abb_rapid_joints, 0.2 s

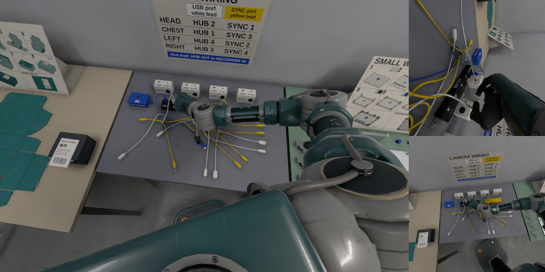R joints 44 42 -86 100 -13 -45 24, 562 -97 93, 65 -37 -66, 50 87 0, 5, tips 17 33 107, 19 60 109, 6 45 62, -10 43 56, -22 42 51. Torso joints 842. Base. Head -18 65. Camera 110 -22 741, 39 -13 -91, -31 -95 0
MoveAbsJ [44.4,42.1,-86.5,100.3,-13.2,-45.4,24.1], vmax, fine, tool0;
g_MoveTo 4.8;
Set_thumb [16.7,32.6,106.5];
Set_index [18.7,59.8,109.1];
Set_middle [6.3,45.1,62.3];
Set_ring [-9.8,43.0,55.7];
Set_little [-22.0,41.7,50.8];
Set_torso [842.2];
Set_base [0.0,0.0,0.0];
Set_head [-18.1,65.4];

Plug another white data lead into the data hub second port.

MoveAbsJ [42.5,41.2,-86.3,95.0,-25.6,-42.3,27.6], vmax, fine, tool0;
g_MoveTo 0.0;
Set_thumb [16.4,40.5,102.5];
Set_index [19.9,49.8,103.6];
Set_middle [6.3,45.0,62.5];
Set_ring [-9.9,42.6,55.8];
Set_little [-21.3,40.9,51.6];
Set_base [0.0,-0.1,0.0];
